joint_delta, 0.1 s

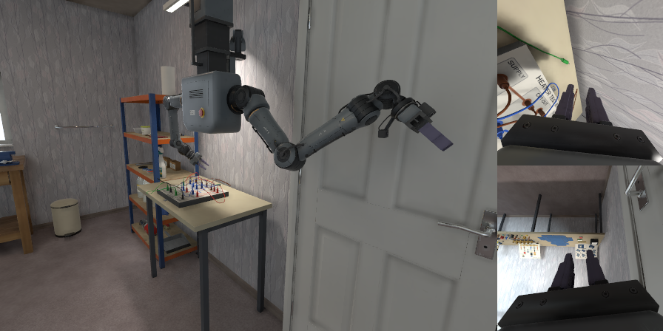R joints -8 45 78 91 -10 -85 18, 123 -934 1287, -6 -77 -63, 98 7 -18, 25. L joints 5 96 -89 97 40 24 -17, 266 527 959, 66 -42 -62, 58 -25 78, 25. Torso joints 577. Base. Camera -686 -1102 1355, 63 75 -20, 77 -64 2

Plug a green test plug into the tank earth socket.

L507497531501460496370500 B500500500
